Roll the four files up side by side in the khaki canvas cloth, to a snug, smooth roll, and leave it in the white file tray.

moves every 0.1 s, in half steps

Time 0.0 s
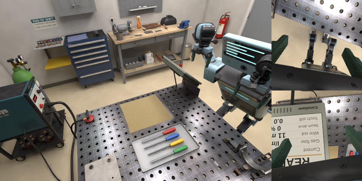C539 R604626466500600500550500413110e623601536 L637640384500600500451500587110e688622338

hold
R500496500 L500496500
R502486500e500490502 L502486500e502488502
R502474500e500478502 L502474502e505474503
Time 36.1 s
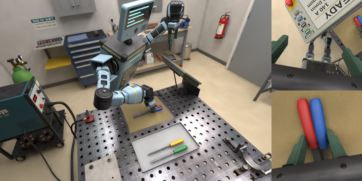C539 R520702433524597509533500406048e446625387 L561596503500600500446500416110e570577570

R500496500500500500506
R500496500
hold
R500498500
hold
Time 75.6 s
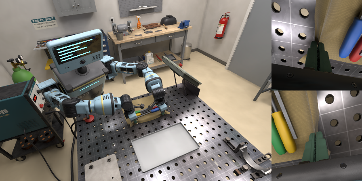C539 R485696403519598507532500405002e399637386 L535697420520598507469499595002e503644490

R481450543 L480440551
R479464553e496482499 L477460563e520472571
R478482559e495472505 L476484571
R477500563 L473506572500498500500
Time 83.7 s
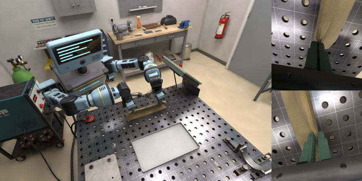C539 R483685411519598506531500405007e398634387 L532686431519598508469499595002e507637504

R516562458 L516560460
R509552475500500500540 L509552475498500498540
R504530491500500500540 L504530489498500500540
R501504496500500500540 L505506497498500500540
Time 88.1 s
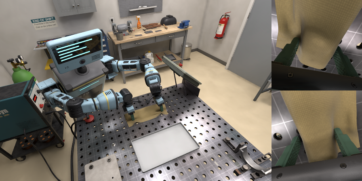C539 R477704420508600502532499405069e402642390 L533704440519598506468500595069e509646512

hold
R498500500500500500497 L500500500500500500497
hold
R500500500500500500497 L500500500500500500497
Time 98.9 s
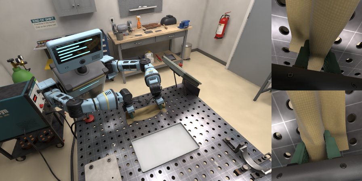C539 R477703420508600502532500405029e402642389 L533704440520598507468499595025e509646512

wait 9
L500500500500500500497
hold
hold
hold
hold
hold
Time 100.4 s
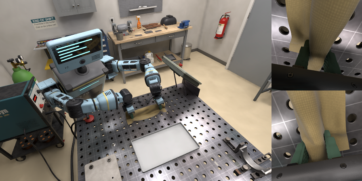C539 R477704420508600503532500405029e402642389 L533704440520598507468499595025e509646512

hold
hold
hold
hold
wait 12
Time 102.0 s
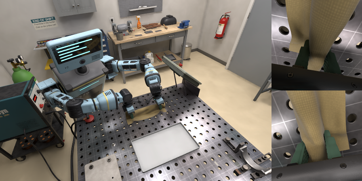C539 R477704420508600503532500405030e402642389 L533704440520598507468499595025e509646512

hold
hold
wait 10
R502498500500502500496 L500498500500500500496
R502494498 L500494500
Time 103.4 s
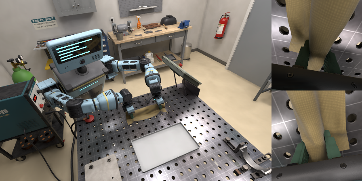C539 R477703420508600503532500405029e402642389 L533704440520598507468499595025e509646512

R503488496 L500490498498500500500
R501484494496500499500 L501486494496498497500
R505484487491500496500 L503484486491498496500
R508484479485500495500 L507484477485500495500e501490506
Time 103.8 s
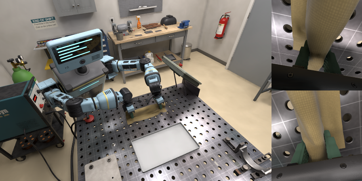C539 R477701419508600501532498405029e402640390 L533702439521598505468502595025e509645512

R513484466479500492500e500470508 L513484468479500492500
R517484456472500488500 L514482458473498491500
R521480445468498487500 L519480447465498489500
R520488441466498487500 L520490443466498487500
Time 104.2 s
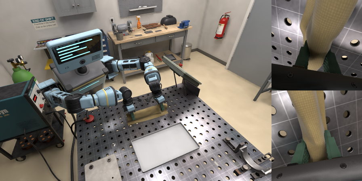C539 R481698409516597481531477408029e402634391 L536698430527595485468523592025e509644514

R523484437466500487500 L522486439464498487500
R522488439466500487500 L520488441466500487500
R522488443466498487500 L519488445466500487500
R518490449468498487500 L518490449468498487500
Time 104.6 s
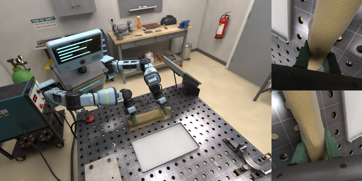C539 R485696397523589460529454416030e402631393 L540696418535587465471546584025e510647514

R517492454470500488500 L515492454469498490500
R514492462474500489500 L512494462473500491500
R512494472479498492500 L510496471477500491500
R508498481485498493500 L506498479483500493500
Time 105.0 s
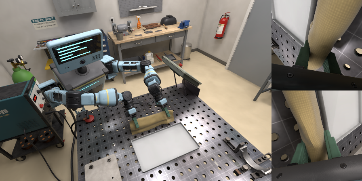C539 R488694388530576442525435428030e403630395 L543695409541575448474564572025e510651514

R504498491491500496500 L504498489491500496500
hold
R500498500
L498500502
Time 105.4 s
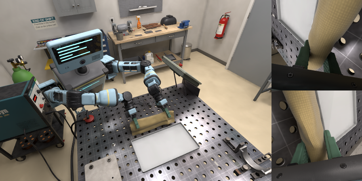C539 R489694386531572438524431432030e403630395 L544695407543571443476569568025e510652514

hold
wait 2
R498500500 L498500500
hold
hold
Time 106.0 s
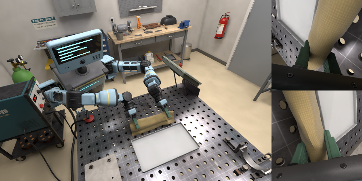C539 R488694386531572438524431432030e403630395 L544695407543571444476569568025e510652514

hold
hold
hold
hold
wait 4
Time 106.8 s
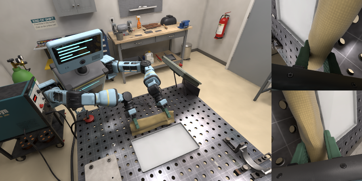C539 R488694386531572438524431432030e403630395 L544695407543571444476569568025e510652514

hold
hold
hold
hold
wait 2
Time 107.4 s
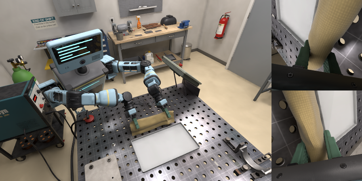C539 R488694386531572438524431432030e403630395 L544695407543571444476569568025e510652514

hold
hold
hold
hold
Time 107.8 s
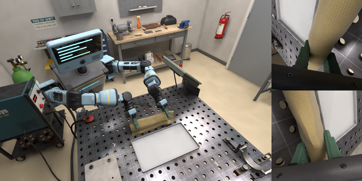C539 R488694386531572438524431432030e403630395 L544695407543571444476569568025e510652514

hold
hold
hold
hold
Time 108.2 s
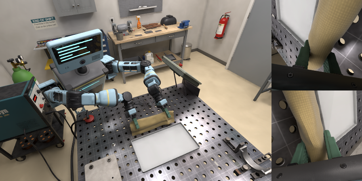C539 R488694386531572438524431432030e403630395 L544695407543571444476569568025e510652514

hold
hold
hold
hold
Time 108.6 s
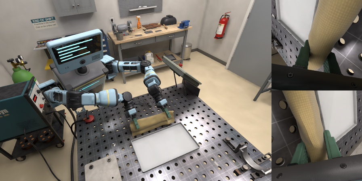C539 R488694386531572438524431432030e403630395 L544695407543571444476569568024e510652514

hold
hold
hold
hold
hold
